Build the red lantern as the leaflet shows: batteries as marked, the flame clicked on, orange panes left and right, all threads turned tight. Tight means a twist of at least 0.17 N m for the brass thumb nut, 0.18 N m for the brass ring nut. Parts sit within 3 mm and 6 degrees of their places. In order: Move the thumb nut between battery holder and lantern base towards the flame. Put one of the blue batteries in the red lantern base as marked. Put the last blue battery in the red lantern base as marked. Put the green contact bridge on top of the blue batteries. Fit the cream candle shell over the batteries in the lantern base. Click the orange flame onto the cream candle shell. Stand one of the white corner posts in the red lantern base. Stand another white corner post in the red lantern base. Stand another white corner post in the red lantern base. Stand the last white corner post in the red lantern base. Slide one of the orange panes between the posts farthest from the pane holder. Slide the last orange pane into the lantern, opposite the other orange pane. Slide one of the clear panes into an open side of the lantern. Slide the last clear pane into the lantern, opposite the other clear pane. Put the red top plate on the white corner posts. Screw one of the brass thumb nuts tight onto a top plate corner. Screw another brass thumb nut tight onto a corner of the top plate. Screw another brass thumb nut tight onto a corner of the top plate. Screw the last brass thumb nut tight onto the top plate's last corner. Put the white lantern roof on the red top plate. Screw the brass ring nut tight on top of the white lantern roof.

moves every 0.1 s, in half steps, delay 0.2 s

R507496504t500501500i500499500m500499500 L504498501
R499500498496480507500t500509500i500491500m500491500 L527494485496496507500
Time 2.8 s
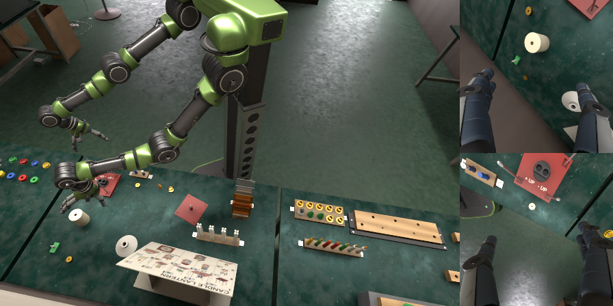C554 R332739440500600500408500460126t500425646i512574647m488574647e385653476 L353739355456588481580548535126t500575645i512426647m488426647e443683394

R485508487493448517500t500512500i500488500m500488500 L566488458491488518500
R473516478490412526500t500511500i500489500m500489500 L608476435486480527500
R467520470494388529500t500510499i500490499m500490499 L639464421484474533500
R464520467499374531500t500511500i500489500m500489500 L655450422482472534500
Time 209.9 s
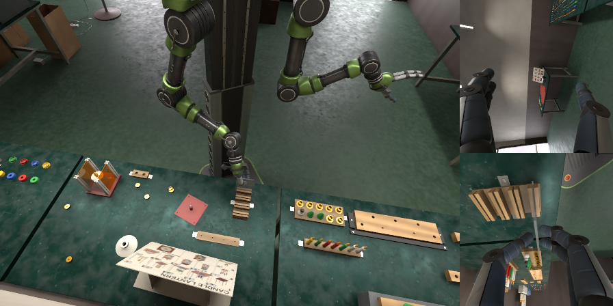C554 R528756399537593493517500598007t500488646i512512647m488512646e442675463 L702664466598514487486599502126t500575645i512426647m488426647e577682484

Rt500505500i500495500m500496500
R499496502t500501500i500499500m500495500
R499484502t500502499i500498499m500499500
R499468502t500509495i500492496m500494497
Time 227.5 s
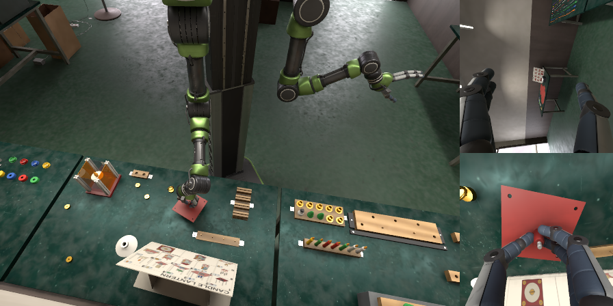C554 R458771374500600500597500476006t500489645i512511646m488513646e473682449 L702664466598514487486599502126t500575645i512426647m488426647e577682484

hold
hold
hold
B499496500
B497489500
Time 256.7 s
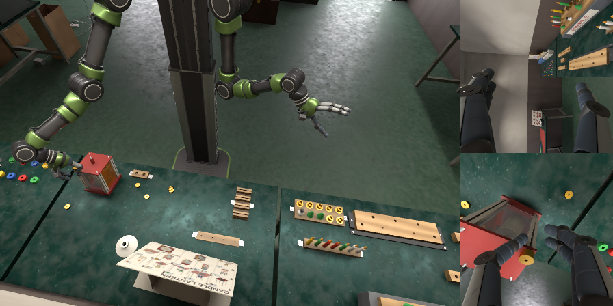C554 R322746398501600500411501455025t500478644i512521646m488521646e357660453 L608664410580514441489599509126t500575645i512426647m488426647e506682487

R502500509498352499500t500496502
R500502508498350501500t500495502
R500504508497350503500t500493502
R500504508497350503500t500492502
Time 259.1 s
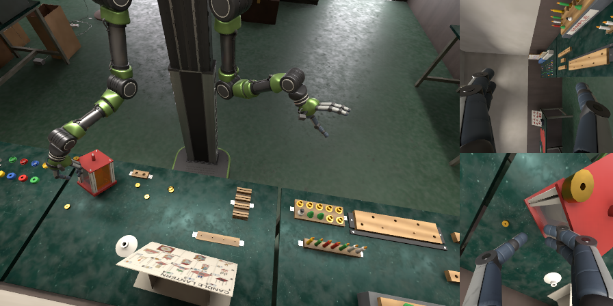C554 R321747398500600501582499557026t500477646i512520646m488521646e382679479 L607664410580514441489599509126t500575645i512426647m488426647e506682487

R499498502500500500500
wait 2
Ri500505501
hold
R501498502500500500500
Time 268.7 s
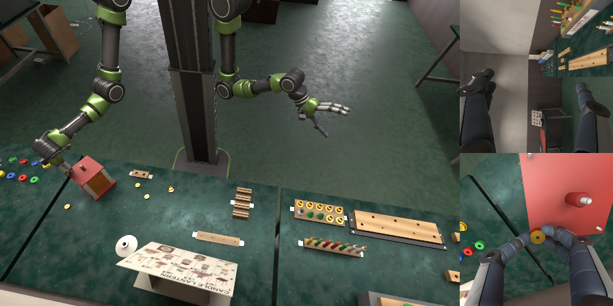C554 R312745404501600499584499445016t500483645i512516646m488517646e371672464 L607664410580514441489599509126t500575645i512426647m488426647e506682487

R501496502501628498500
R501496502501628498500
R501496502501630498500
R501496502501630498500
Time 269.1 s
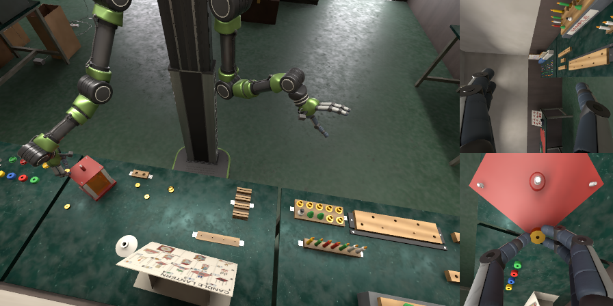C554 R312746404500600498520499402016t500483645i512516646m488517646e363664455 L607664410580514441489599509126t500575645i512426647m488426647e506682487

R501496502501630498500
R502496501501628498500
R502496501499628498500
R502496501499630498500
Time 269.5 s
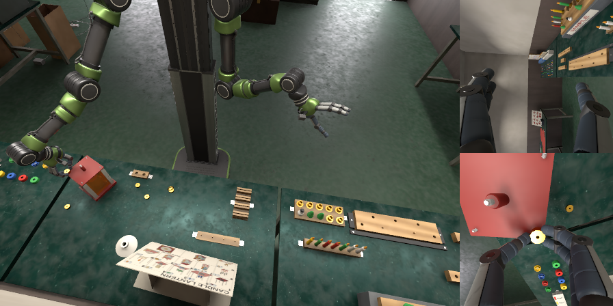C554 R312746404499600499451499413016t500483645i512516646m488517646e355658451 L607664410580514441489599509126t500575645i512426647m488426647e506682487

R502496501497630497500
R500496500497630497500
R500496500496630499500
R501496498496630499500
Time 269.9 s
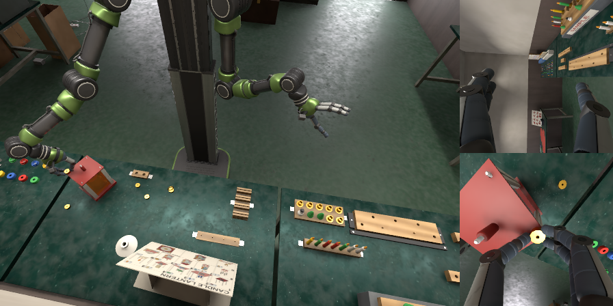C554 R313745404499600500407499464016t500483645i512516646m488516646e353659456 L607664410580514441489599509126t500575645i512426647m488426647e506682487

R500496500496632499500
R498496499496632499500
R498496499496632499500
R498496499496630499500
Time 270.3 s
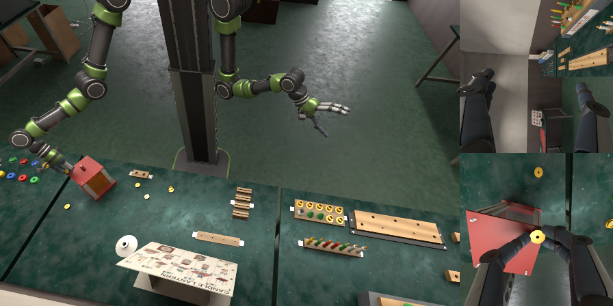C554 R313746403499600501405499533016t500483645i512516646m488516646e357667465 L607664410580514441489599509126t500575645i512426647m488426647e506682487

R498496499496630501500
R498496501498630501500
R498496501498624501500
R498496501495592503500
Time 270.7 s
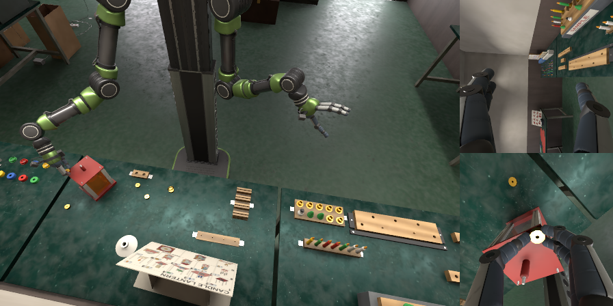C554 R312746403501600501449499586016t500483645i512516646m488516646e366674474 L607664410580514441489599509126t500575645i512426647m488426647e506682487

R498496501495554503500
hold
R499496502
hold
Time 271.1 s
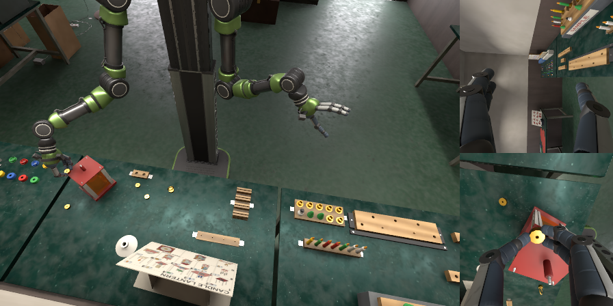C554 R312746403501600500501500600016t500483645i512516646m488516646e373677480 L607664410580514441489599509126t500575645i512426647m488426647e506682487

hold
Rt500506498i500495499m500497499
R499496502499492502500t500502500i500498500m500499500
R499496502499454502500t500499500i500501500m500501500
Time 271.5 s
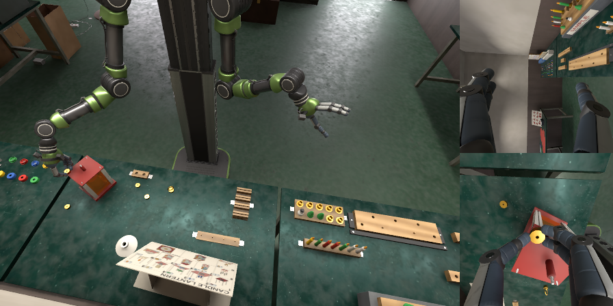C554 R312746403500600500505500600016t500483645i512516646m488516646e374678480 L607664410580514441489599509126t500575645i512426647m488426647e506682487

R499494504500412500500t500498500i500502500m500502500
R499494502500378500500t500497500i500504500m500503500
R501496502500360500500t500497500i500504500m500504500
R501496502500354500500
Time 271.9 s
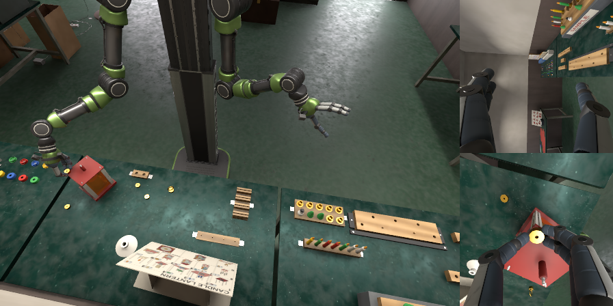C554 R312745403499600500486500599019t500481646i512517646m488517646e372677479 L607664410580514441489599509126t500575645i512426647m488426647e506682487

R502496501501352498500t500498500
R502496501501352498500
R504496501501352498500
R503496503501352498500i500501500m500501500
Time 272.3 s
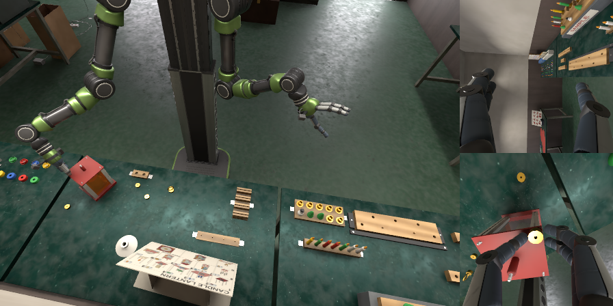C554 R312745403498600500415498553026t500477646i512521647m488521646e362671470 L607664410580514441489599509126t500575645i512426647m488426647e506682487

R503494503502352499500
R503494503502350499500i500501500
R503494505502350499500i500501500m500501500
R503496505504350499500
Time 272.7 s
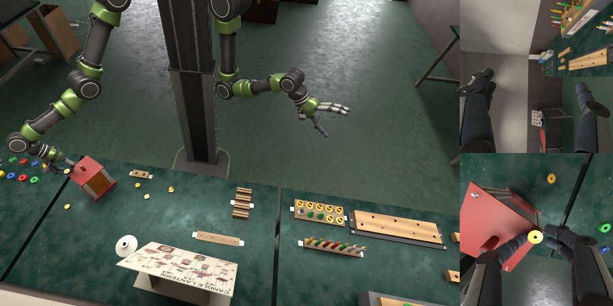C554 R312745403498600499403498475027t500477646i512521647m488521646e354662459 L607664410580514441489599509126t500575645i512426647m488426647e506682487

R503496505504352501500
R501496502504352501500
R501496502503350503500
R501498502503350503500
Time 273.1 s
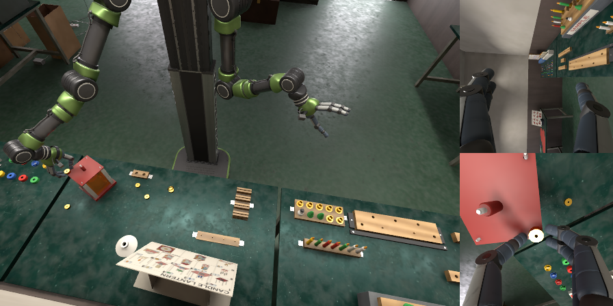C554 R312745403500600498451498413028t500477646i512522647m488522646e354657452 L607664410580514441489599509126t500575645i512426647m488426647e506682487

R501498504501350502500
R499498504501350502500
R499498504501350504500
R499498502501350504500
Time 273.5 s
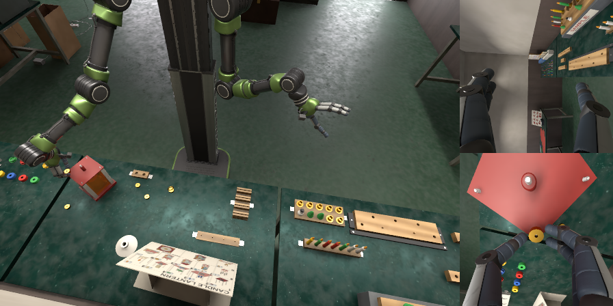C554 R312745403501600498520498402028t500477646i512522647m488522646e363664454 L607664410580514441489599509126t500575645i512426647m488426647e506682487

R499498502501350504500
R499500502501350504500
R499500502499350504500
R498500501497354503500
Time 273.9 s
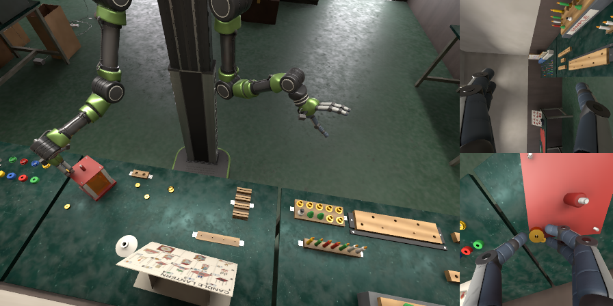C554 R312745403502600500590498456028t500477646i512522647m488522646e372672465 L607664410580514441489599509126t500575645i512426647m488426647e506682487

R498498499496360505500
R496496499495396505500
R496496499495438505500
hold
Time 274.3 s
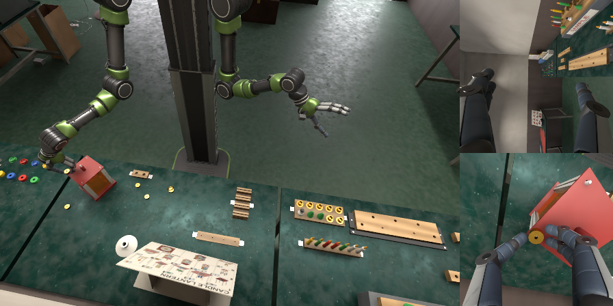C554 R312745403502600501597498524028t500477646i512522647m488522646e378678476 L607664410580514441489599509126t500575645i512426647m488426647e506682487

hold
hold
hold
Rt500504500i500497500m500498501
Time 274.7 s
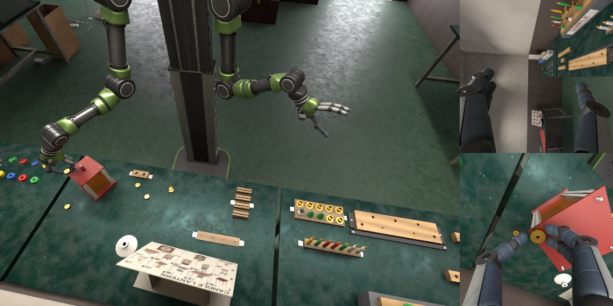C554 R311745403500600500587500549028t500477646i512522647m488522646e379679480 L607664410580514441489599509126t500575645i512426647m488426647e506682487

Rt500506499i500495500m500496500
Rt500506500
R500500500500508500500t500506500i500495500m500495500
R500500500500540500500t500505500i500495500m500495500
R499498502500576500500t500500499i500499500m500498500
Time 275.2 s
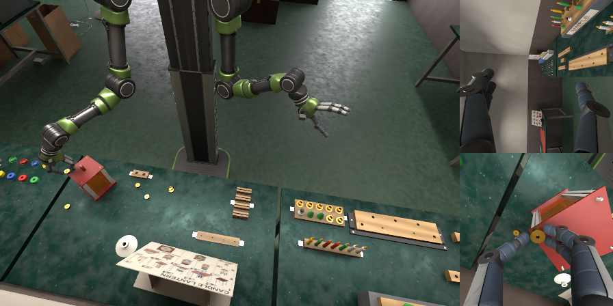C554 R311745403500600499587501549020t500481645i512519647m488520647e379679480 L607664410580514441489599509126t500575645i512426647m488426647e506682487

R501498504500604500500t500504498i500497499m500498499
R499498504500620500500t500507497i500495498m500496498
R499498504500626500500t500511497i500494498m500495498
R499498504502628501500t500510496
